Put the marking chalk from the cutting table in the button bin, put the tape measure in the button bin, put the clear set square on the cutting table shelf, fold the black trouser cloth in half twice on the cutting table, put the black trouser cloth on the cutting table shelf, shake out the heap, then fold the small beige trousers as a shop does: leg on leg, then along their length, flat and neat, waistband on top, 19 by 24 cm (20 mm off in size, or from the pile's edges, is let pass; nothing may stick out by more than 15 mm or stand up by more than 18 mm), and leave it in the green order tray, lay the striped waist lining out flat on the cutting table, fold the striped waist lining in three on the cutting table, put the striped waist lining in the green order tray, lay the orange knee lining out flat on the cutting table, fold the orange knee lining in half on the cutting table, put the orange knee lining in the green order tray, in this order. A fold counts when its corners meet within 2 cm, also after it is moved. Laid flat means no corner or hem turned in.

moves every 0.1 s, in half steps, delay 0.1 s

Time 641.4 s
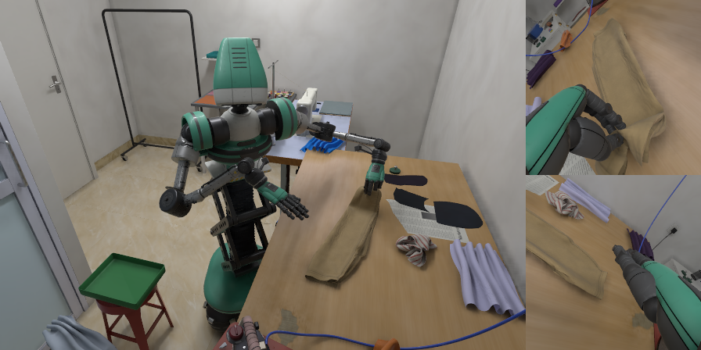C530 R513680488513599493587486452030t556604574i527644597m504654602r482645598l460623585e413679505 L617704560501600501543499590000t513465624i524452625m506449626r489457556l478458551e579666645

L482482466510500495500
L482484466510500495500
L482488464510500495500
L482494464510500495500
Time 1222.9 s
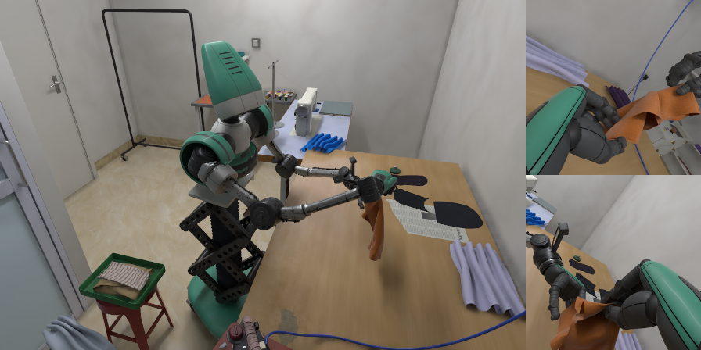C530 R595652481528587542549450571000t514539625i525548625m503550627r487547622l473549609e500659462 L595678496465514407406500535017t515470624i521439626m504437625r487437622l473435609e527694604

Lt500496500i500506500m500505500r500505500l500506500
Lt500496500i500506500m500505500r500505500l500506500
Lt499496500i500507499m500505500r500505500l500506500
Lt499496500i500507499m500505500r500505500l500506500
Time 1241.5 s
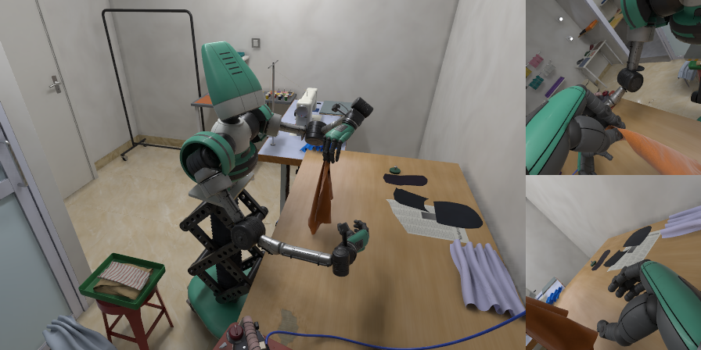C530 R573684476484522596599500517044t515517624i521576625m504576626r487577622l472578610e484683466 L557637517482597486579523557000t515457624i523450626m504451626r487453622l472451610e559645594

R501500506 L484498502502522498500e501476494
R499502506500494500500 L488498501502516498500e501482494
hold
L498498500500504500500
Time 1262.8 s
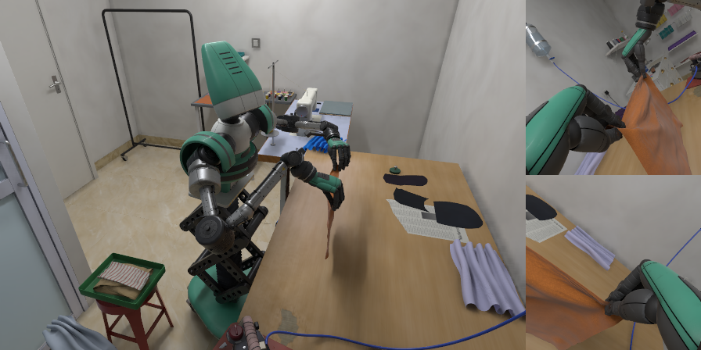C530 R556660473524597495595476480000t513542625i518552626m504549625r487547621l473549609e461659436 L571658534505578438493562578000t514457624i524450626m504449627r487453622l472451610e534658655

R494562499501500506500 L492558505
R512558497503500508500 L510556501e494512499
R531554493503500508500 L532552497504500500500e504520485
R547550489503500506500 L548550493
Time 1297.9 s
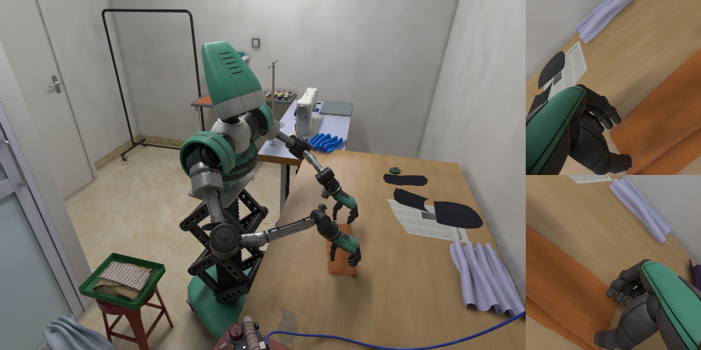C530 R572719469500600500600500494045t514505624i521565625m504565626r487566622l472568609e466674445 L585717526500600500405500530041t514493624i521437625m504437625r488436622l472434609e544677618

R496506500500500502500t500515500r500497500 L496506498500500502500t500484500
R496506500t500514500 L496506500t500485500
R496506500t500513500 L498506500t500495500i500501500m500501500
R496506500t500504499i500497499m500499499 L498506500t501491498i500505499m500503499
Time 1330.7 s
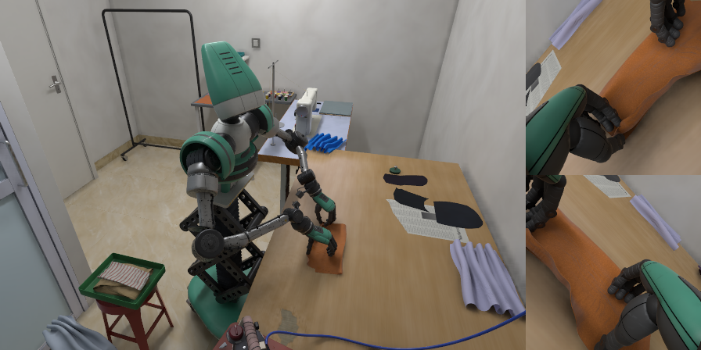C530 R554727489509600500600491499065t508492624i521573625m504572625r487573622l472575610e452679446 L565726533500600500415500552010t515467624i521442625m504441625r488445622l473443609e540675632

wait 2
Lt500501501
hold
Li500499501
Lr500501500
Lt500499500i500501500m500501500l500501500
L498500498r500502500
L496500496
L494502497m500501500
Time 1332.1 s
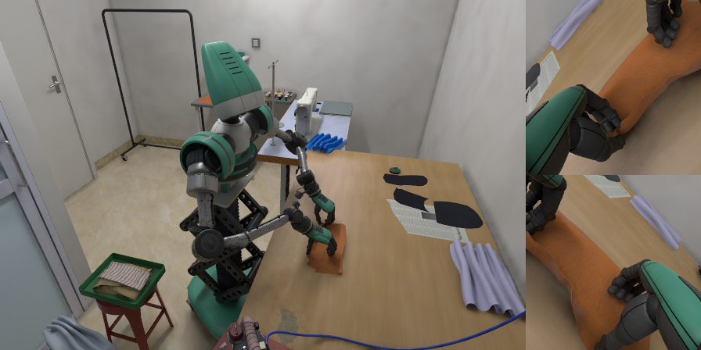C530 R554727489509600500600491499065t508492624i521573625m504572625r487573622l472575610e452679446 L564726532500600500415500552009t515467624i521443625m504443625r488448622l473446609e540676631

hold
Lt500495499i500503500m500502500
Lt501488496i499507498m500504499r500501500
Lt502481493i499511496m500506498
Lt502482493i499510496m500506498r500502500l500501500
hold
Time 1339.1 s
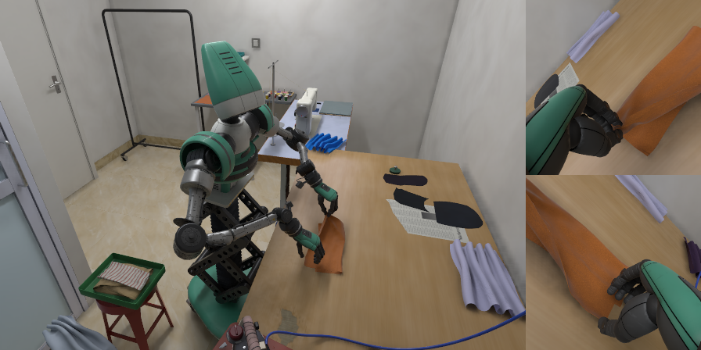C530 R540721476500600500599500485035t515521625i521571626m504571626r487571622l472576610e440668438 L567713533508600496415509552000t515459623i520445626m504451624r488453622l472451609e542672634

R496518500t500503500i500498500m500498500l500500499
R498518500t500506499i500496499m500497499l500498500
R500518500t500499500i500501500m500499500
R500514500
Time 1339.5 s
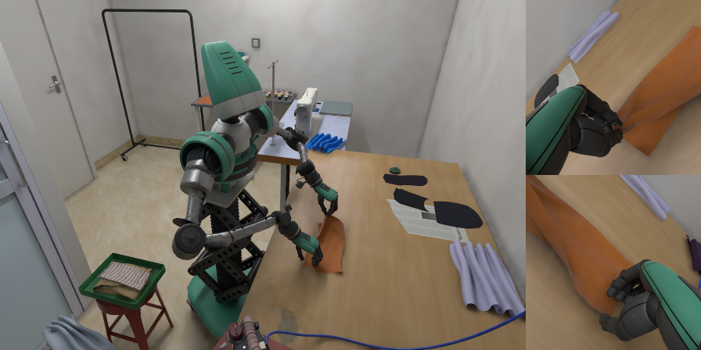C530 R539726476500600500599500485026t515527624i521567625m504568625r487569622l472573609e440669439 L567713533508600496415509552000t515459623i520445626m504451624r488453622l472451609e542672634

R500510500m500501500
hold
hold
hold
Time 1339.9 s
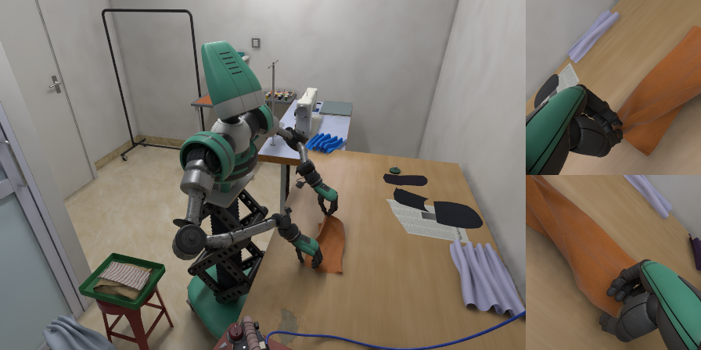C530 R539728476500600500599500485027t515526624i521568625m504568625r487569622l472571610e439670439 L567713533508600496415509552000t515459623i520445626m504451624r488453622l472451609e542672634

R502500500t500503500i500496500m500496500r500494500l500495500
R504500500
R504500500t500503500i500496500m500496500r500494500l500494500
R504500500t500503500i500496500m500496500r500494499l500494500
R506500499i500496500m500496500r500494500l500493500
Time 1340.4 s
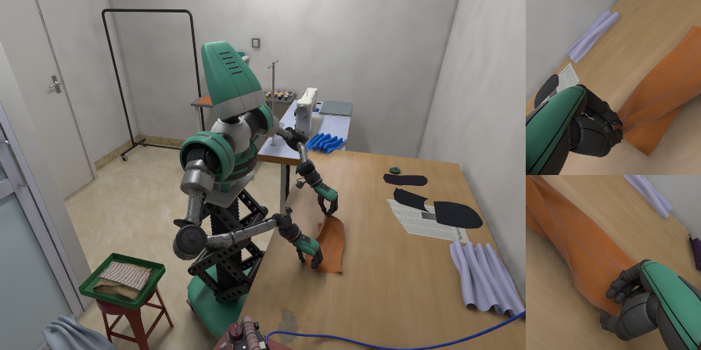C530 R539728476500600500599500485021t515528624i521565625m504565625r487564622l472566610e440670439 L567713533508600496415509552000t515459623i520445626m504451624r488453622l472451609e542672634

R506500499t500503500i500496500m500496500r500494500l501493500
R506500499t500503500i500496500m500496500r500495500l501493499
R506500499t500504500i500496500m500496500r500494500l500493499
R506500499i500496500m500496500r500494500l500494500
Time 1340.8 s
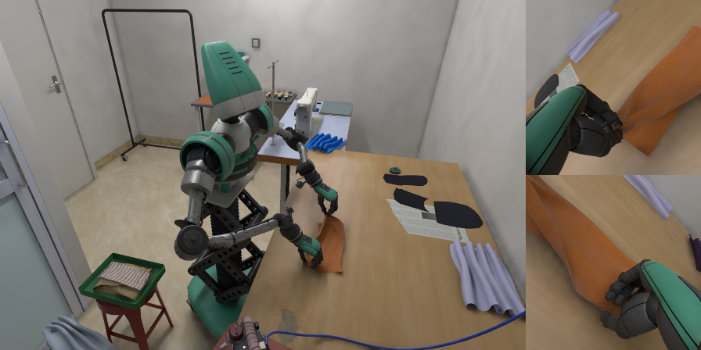C530 R541728476500600500599500485014t516531624i521560625m504560625r487557622l473558610e441670440 L567713533508600496415509552000t515459623i520445626m504451624r488453622l472451609e542672634

R506500497t499504500i500496500m500496500r500494500l500495500
Rt499504500i500495500m500496500r500494500l500495500
Rt499505500i500495500m500495500
Rt500505500i500495500m500495500
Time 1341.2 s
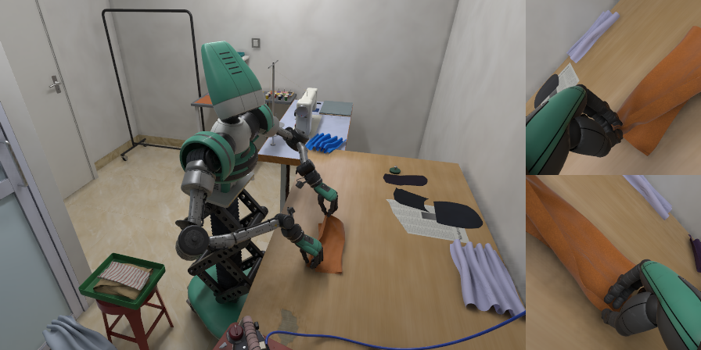C530 R542728476500600500599500485007t515534624i521556625m504556625r487550622l472551609e442671440 L567713533508600496415509552000t515459623i520445626m504451624r488453622l472451609e542672634

Rt500505500i500495499m500495500
Rt500506500i500495499m500495500
Rt500506500i500496499m500496500
Rt500507499
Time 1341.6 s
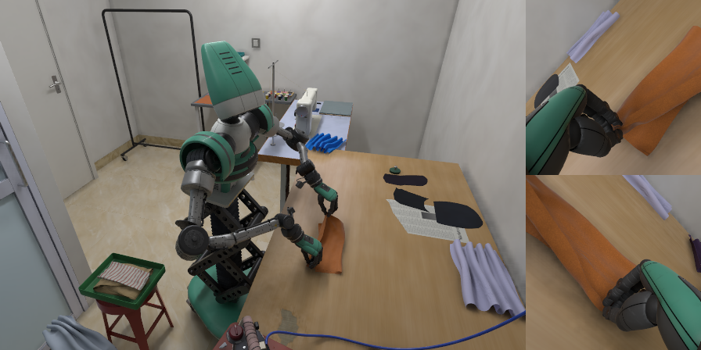C530 R542728476500600500599500485000t515539625i521550625m504549625r487547622l472549609e442671440 L567713533508600496415509552000t515459623i520445626m504451624r488453622l472451609e542672634

R500502500t500508499
Rt501508498m500498499 L500500500
Rt502515494i499492497m501496498
Rt503523490i498487495m501493497
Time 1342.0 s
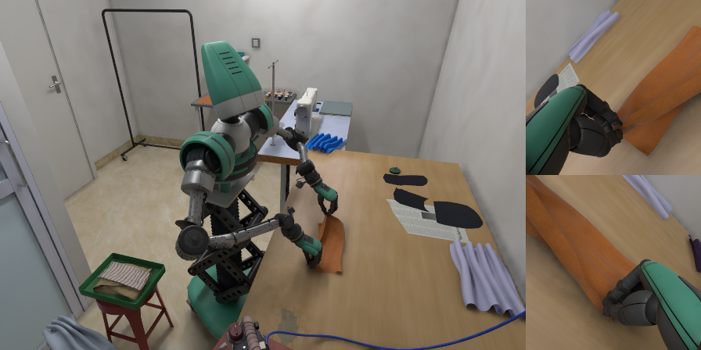C530 R542728476500600500599500485000t514541625i521550626m503548626r487547622l472549609e442671440 L567713533508600496415509552000t515459623i520445626m504451624r488453622l472451609e542672634

Rt503523490m501493497
Ri499486494
Rm501495497
Ri498486494
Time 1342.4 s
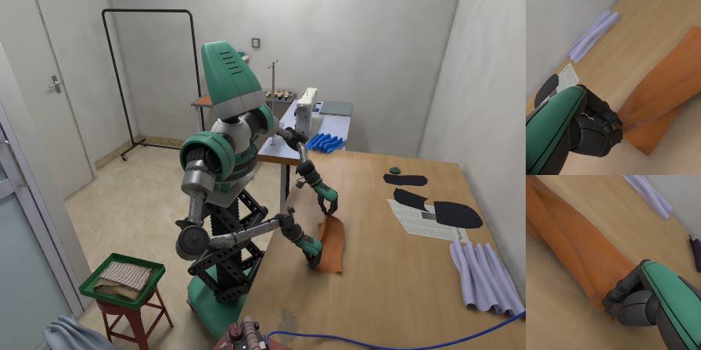C530 R542728476500600500599500485000t515546624i524549625m504546625r487547622l472549609e442671440 L567713533508600496415509552000t515459623i520445626m504451624r488453622l472451609e542672634

Ri494490496
hold
Rt503515493i497488495
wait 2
Ri499488495
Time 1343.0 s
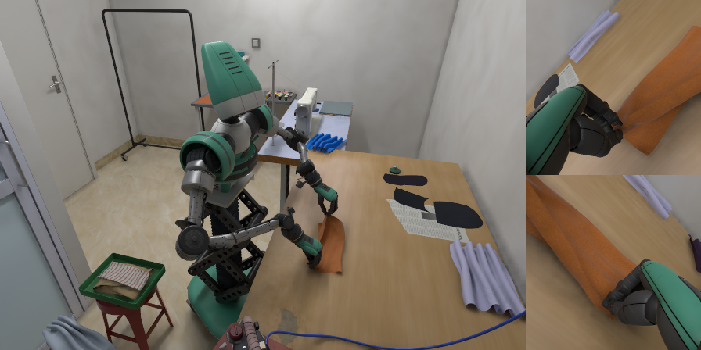C530 R542728476500600500599500485000t513549623i521548625m504547625r487547622l472549609e442671440 L567713533508600496415509552000t515459623i520445626m504451624r488453622l472451609e542672634

hold
R504494500
R506484499
R510478499
R510478499
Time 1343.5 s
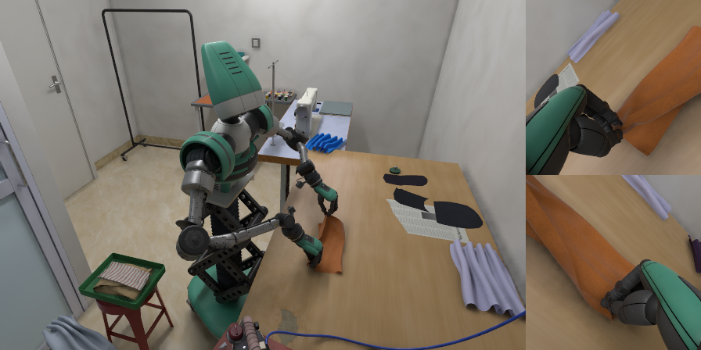C530 R542727476500600500599500485000t515550622i524547625m504546625r487547622l472549609e442671440 L567713533508600496415509552000t515459623i520445626m504451624r488453622l472451609e542672634

R510478499
R508478499
R506484499t500493502i497503500m500504500r500504500l500502500
Rl501504500
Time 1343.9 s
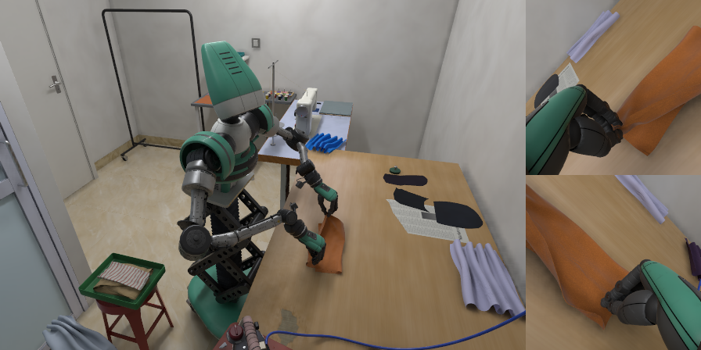C530 R544722475500600500599500485000t515550622i524547625m504546625r487547622l472549609e444670440 L567713533508600496415509552000t515459623i520445626m504451624r488453622l472451609e542672634

Rt499493502i498503501m499504501
Rt500494501i500502501
Rt499494501l500501500
Ri501501500m499503501
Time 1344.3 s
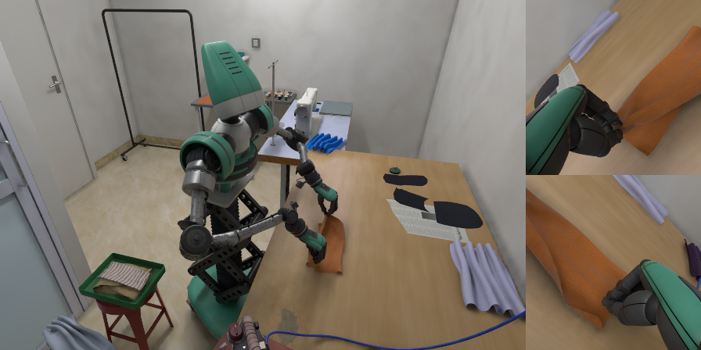C530 R545721475500600500599500485000t514549622i522551626m504548625r487551622l473552609e444670439 L567713533508600496415509552000t515459623i520445626m504451624r488453622l472451609e542672634

Rt499494500
Rm499504502
Rt498495500i501502501
Rt498497500i502503501m499504502
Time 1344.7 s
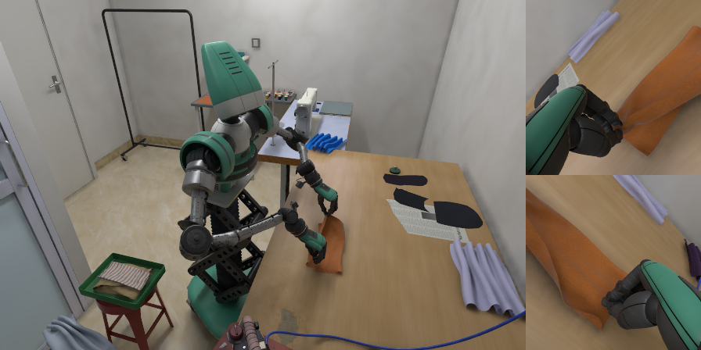C530 R545721475500600500599500485000t514548621i523549625m503547624r487551622l473553609e444670439 L567713533508600496415509552000t515459623i520445626m504451624r488453622l472451609e542672634

R498498500t498494501i502505502m498506503r500502500l499502500
R494498501t497485502i501511503m498511503r500508500l499507501
R492500503t497477502i501517502m499519503r500514500l499514501
R492502503t499480501i500517501m500517500l500514500
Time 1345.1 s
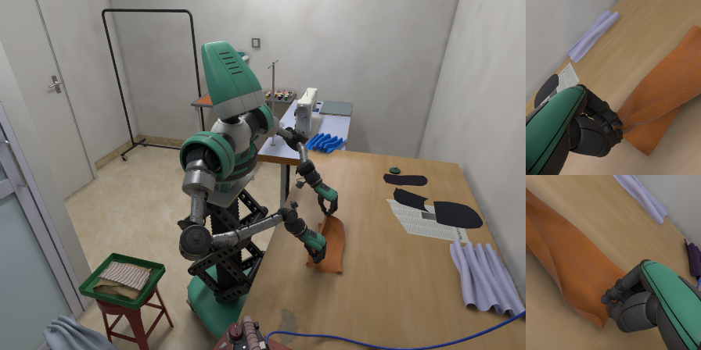C530 R544721475500600500599500485000t513543621i525554627m502552626r487553622l472555609e444670439 L567713533508600496415509552000t515459623i520445626m504451624r488453622l472451609e542672634

R492502503t501488501i499512500r500506499
R492500501t502495501i499506498m501505499r500506500l501506499
R492500501t502499501i498502498
R492500503m501500500
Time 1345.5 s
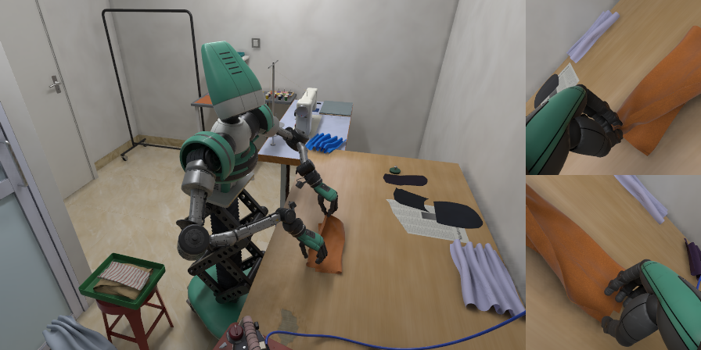C530 R543722476500600500599500485031t512523623i524569628m502569626r487565621l472569609e443669439 L567713533508600496415509552000t515459623i520445626m504451624r488453622l472451609e542672634

R494500503t501501501m501500500
R494500503i499499499
R494500503m501500499
Rt501501500
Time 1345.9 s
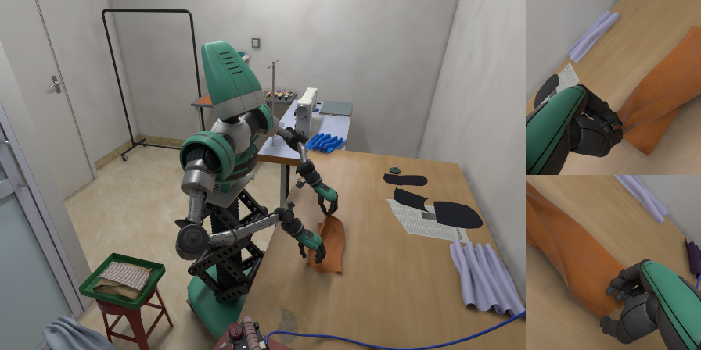C530 R541722476500600500599500485031t514524624i522569626m503569626r487569622l473571609e442669439 L567713533508600496415509552000t515459623i520445626m504451624r488453622l472451609e542672634

Ri499500499m501499499
Rt501501500i499500500
hold
R500504500
R500512500
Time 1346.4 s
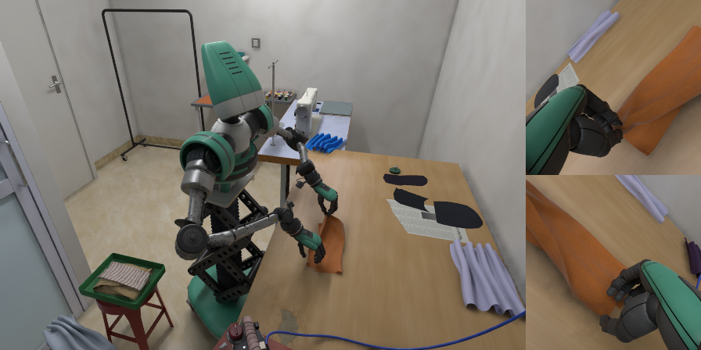C530 R541722476500600500599500485029t515525624i521569625m504568625r487569622l473571609e441669439 L567713533508600496415509552000t515459623i520445626m504451624r488453622l472451609e542672634

R500520500e500500500
R500520500
R500518500
R500520500
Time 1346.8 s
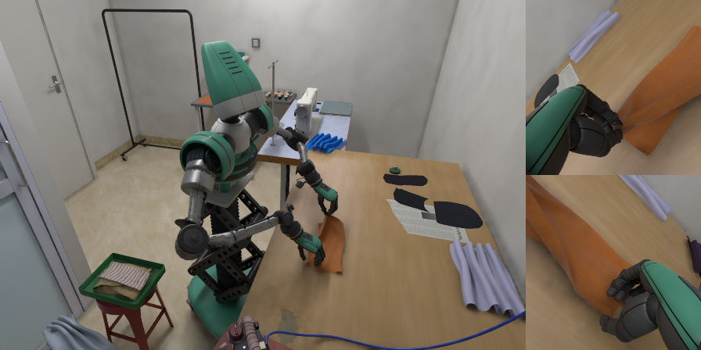C530 R541726476500600500599500485028t515525624i521569625m504568625r487569622l473571609e441669439 L567713533508600496415509552000t515459623i520445626m504451624r488453622l472451609e542672634

R500514500
R500506500
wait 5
R500502500
hold
hold
R498502500t500502500i500497500m500498500r500496500l500497500
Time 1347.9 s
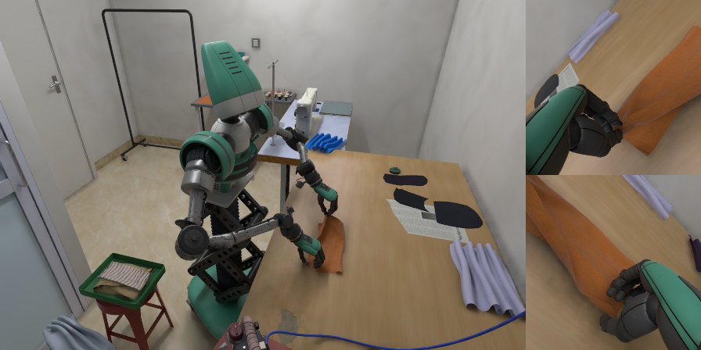C530 R541728476500600500599500485028t515525624i521568625m504568625r487569622l473571609e441670440 L567713533508600496415509552000t515459623i520445626m504451624r488453622l472451609e542672634

Rt500504500i500495500m500496500r500494500l500495500
R496502500i500495500r500494500
Rt500504500i500495500m500496500r500494500l500495500
R496502500t500504500i500495500m500496500r500494500l500495500
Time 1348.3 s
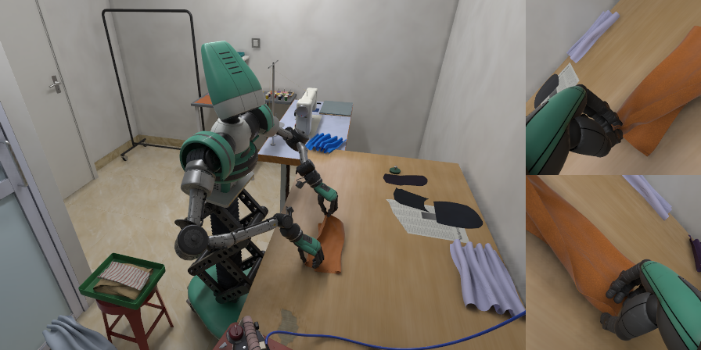C530 R541728477501600500599499485021t515529624i521564625m504564625r487563622l472566609e441670440 L567713533508600496415509552000t515459623i520445626m504451624r488453622l472451609e542672634

Ri500494500m500496500r500494500
R496502500t500503500i500494499m500496500r500494500l500495500
Rt500504500i500494499m500496500r500494499l500495500
R496504500t500504500i500494500m500496500r500494499l500495500
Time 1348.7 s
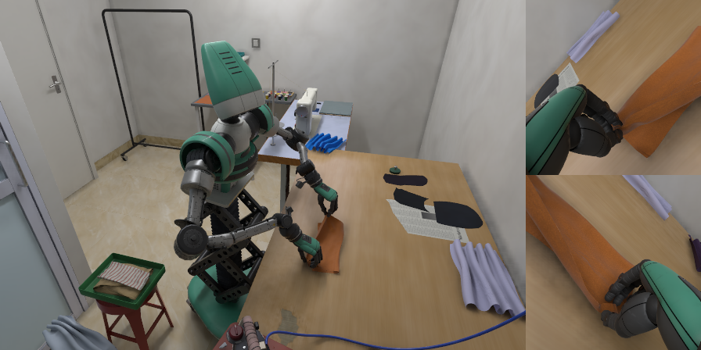C530 R540728477501600500599499485013t515532624i521559626m504560625r487557622l472561609e441670440 L567713533508600496415509552000t515459623i520445626m504451624r488453622l472451609e542672634

Rt500504500m500496500r500494500l500495500
Rt500505500i500495500m500496500r500495500l500495500
Rt500505500i500494499m500496500r501496500l500495500
Rt500505500i500494499m500496500l500495500
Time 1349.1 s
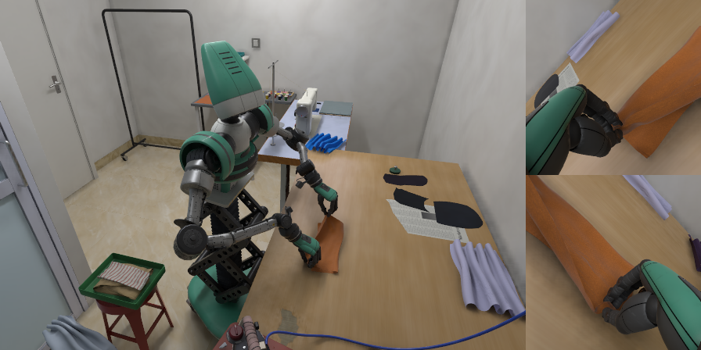C530 R540728477501600500599499485002t515537624i521553626m504555625r487549622l472554609e440670439 L567713533508600496415509552000t515459623i520445626m504451624r488453622l472451609e542672634

Rt500506500i500495499m500496500l501496500
Rt500506500m500496500
R500504498t500507500m500495500
Rt500504499i500497499m500499500l500499500
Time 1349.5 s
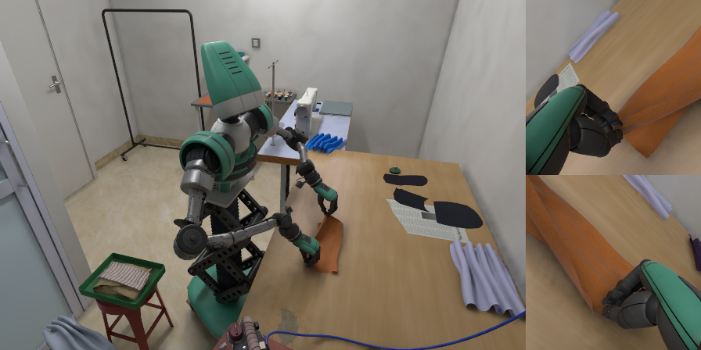C530 R540728477500600500599500485000t515539626i521550626m504551626r488547621l473550609e440670439 L567713533508600496415509552000t515459623i520445626m504451624r488453622l472451609e542672634

Rt501514495i499492497m500497498
Rt502524490i498486494m500494496
Rt503531486i498484493m500492496
Ri498485493
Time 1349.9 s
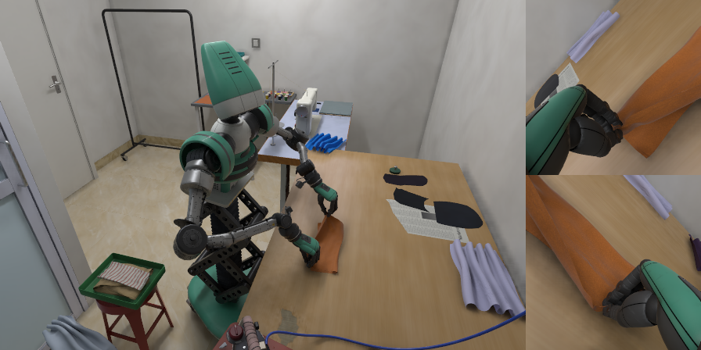C530 R539728477500600500599500485000t515540625i521548625m504550625r488547621l472549609e440670439 L567713533508600496415509552000t515459623i520445626m504451624r488453622l472451609e542672634

R502502498
R504494498t504529487
R506484497
R508478499
R508476499
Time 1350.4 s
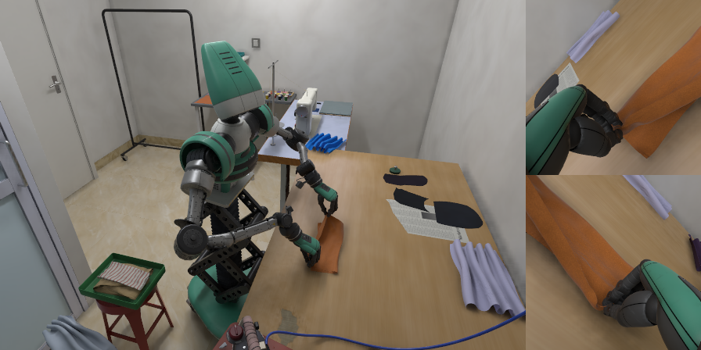C530 R540727476500600500599500485000t514542625i521549625m503550625r488547621l472549609e441669439 L567713533508600496415509552000t515459623i520445626m504451624r488453622l472451609e542672634

R508476499
R508480499
R504488500
hold
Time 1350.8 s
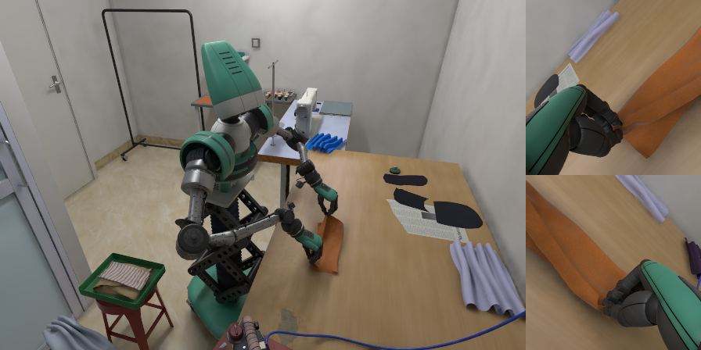C530 R542722476500600500599500485000t514542625i521549625m503550625r488547621l472549609e442669439 L567713533508600496415509552000t515459623i520445626m504451624r488453622l472451609e542672634

hold
R500498500
R506490497500500498500 L502494500500498500500
R512482495500500496500 L504488500500496500500
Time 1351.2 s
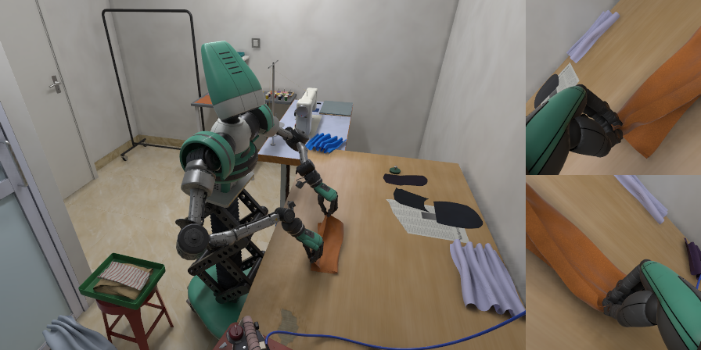C530 R542721476500600500599500485000t514542625i521549625m503550625r488547621l472549609e442669439 L567713533508600496415509552000t515459623i520445626m504451624r488453622l472451609e542672634

R519470492499498494500 L506482497500492500500
R525460489499498494500 L508478497500490500500
R527456489499496494500 L508476497500490500500
R527458489499496492500 L508476497500490500500
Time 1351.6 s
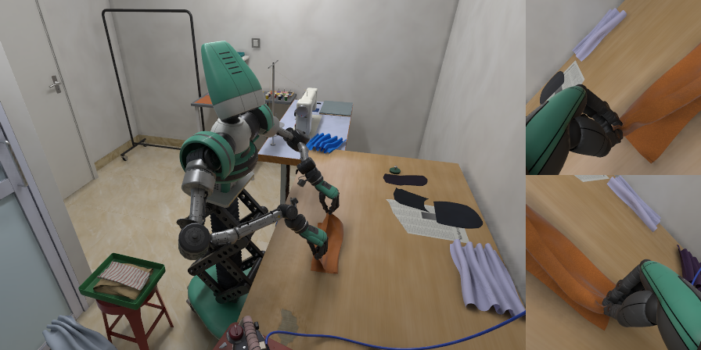C530 R546715474504600499599496486000t514542625i521549625m503550625r488547621l472549609e444668438 L568710533508600496413509548000t515459623i520445626m504451624r488453622l472451609e542672632

R527458489 L512476497500490500500e513492487
R529462491500498496500 L516476496500490500500
R537468490 L526474495500492502500
R543472489500498500500 L534474494500492502500
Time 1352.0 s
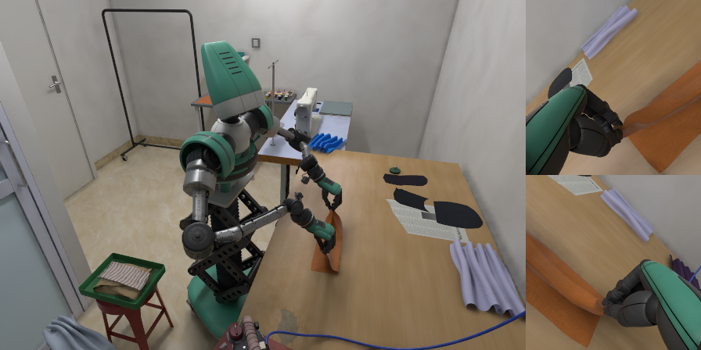C530 R553706472508600499599492489000t514542625i521549625m503550625r488547621l472549609e447667438 L571704532508600497409509540000t515459623i520445626m504451624r488453622l472451609e545671629

R545474489500496502500 L538476494502492502500
R545474491 L538476494502494502500
R545474489500498502500 L538474494500494502500
R543476489 L536476494500492502500
